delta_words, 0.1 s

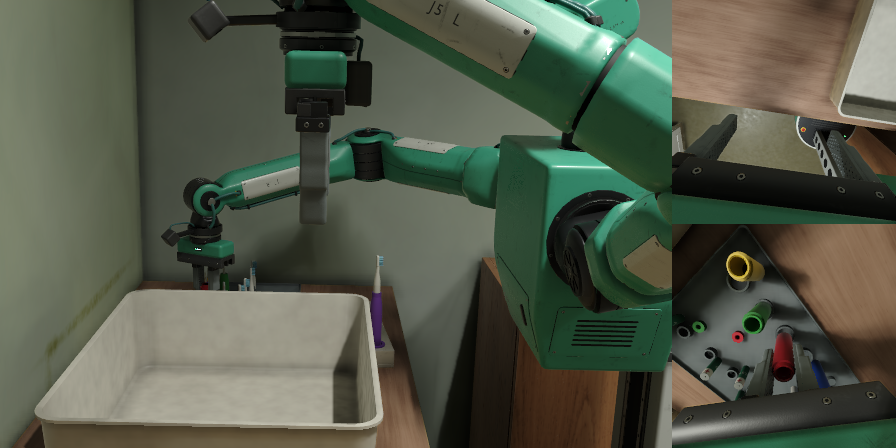R -253 526 1561, 1 100 0, -88 1 47, 22. L -14 132 674, 0 100 0, 1 0 100, 110. Base. Camera 606, 1 23 97, 100 -2 0

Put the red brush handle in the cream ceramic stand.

R right 24 up 28 near 1 tipaway 0 close 6 L right 0 tipaway 0 B500500500
